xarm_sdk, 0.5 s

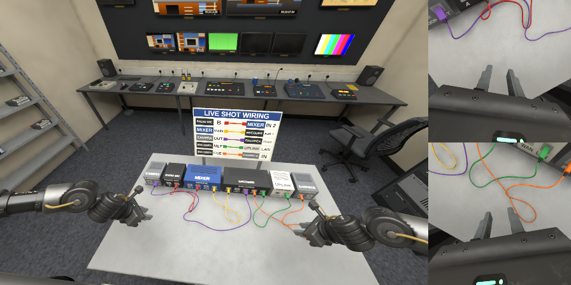R 365 -332 130, 29 24 -92, 64 -77 0, 35. L 366 331 131, 28 -25 -93, -64 -76 1, 32. Base. Camera 133 8 800, 74 7 -67, 9 -100 0
right.set_servo_cartesian([364.7, -332.2, 129.8, 180.0, -22.3, 39.8])
right.set_gripper_position(267)
left.set_servo_cartesian([365.9, 331.2, 130.6, 179.4, -21.8, -39.9])
left.set_gripper_position(250)
base.move(0.0, 0.0, 0.0)

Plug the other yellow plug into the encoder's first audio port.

finish()
